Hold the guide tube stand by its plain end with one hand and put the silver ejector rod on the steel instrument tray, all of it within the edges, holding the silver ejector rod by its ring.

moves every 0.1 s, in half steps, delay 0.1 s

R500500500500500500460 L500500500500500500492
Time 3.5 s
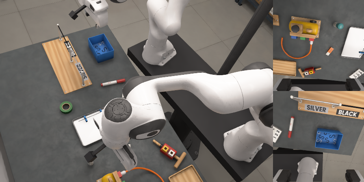C557 R471725483500600500441500581080e582660528 L503727330500600500441500581080e620671359

R502502496500502498460 L504504506500500502500
R505506492502502494460 L509510519500502504500
R509512483503506490500 L519520539497506510500
R516518471505510484460 L530534560495508516500
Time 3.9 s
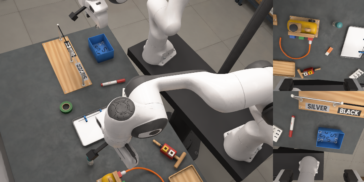C557 R472726482503600501443501582063e581660528 L505728332498600500442499582072e622669360

R523524461507512478473 L541542577493510520500
R525528456508512474500 L544548587493510520500
R529530454506512472500 L548550595493512520500
R531530454506514472500 L548550595493512520500
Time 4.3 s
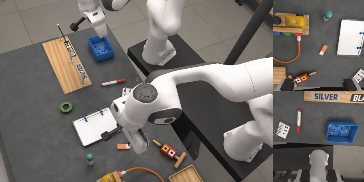C557 R476731474517598505450505587025e573658524 L512737348485599496448496585072e636662367

R533530452506514472500 L546550595493512520500
R535532452506512472500 L544552595493514518500
R537532454506512472500 L544552597493514518500
R539532453508514470500 L542550595495512516500
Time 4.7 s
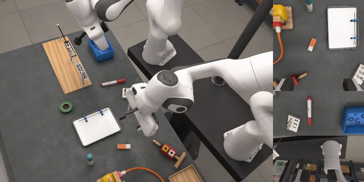C557 R485739463541591507462510592025e563656518 L523749372468595492459494591072e647658372

R539532453508514470500 L542552597495514514500
R541534455506512470500 L540552597493514514500
R543534455506512468500 L540554597493514512500
R545534453506512468500 L538554597493516510500
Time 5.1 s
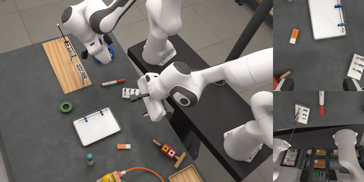C557 R495746452561579507475511596025e553657512 L533761394457590490468495595072e650658375

R545536453506514466500 L536556597493518508500
R549536455508514464500 L534560596496518506500
R549538453509514460500 L530564594496520504500
R551538453509514457500 L528566592496522500500
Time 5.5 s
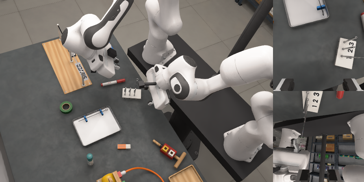C557 R505754442580560505487509599025e542659505 L541774416451587492481498598072e643659377

R547536459511514457500 L520568584496522496500
R540532467511514457500 L513566567498522494500
R530524476509512462500 L507552545500520494500
R515514487506508474500 L501534522502514494500
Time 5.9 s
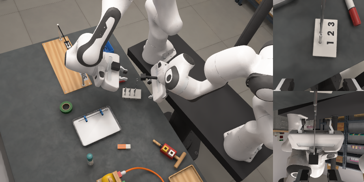C557 R516761433595531500499502600025e529665496 L545788433452588498498501600072e628665380

R506506494503506488500 L497518508
R502502498500504496500 L498506502500502498500
L500500500
hold
